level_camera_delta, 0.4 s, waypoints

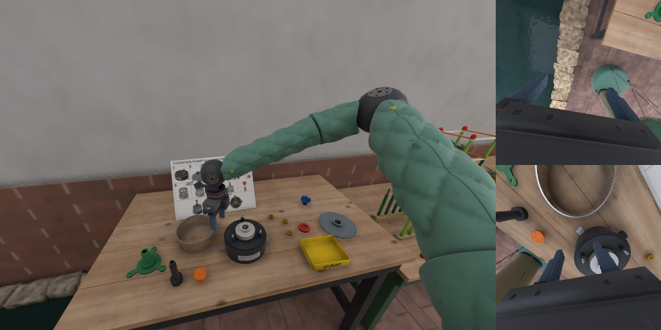R -110 482 500, -1 100 0, 31 0 95, 56. L -630 299 105, 0 100 0, 98 0 21, 110. Base. Camera 641, 0 44 90, 100 0 0

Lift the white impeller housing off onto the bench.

R588520521500500500500 L500500500500500500500 B500500500
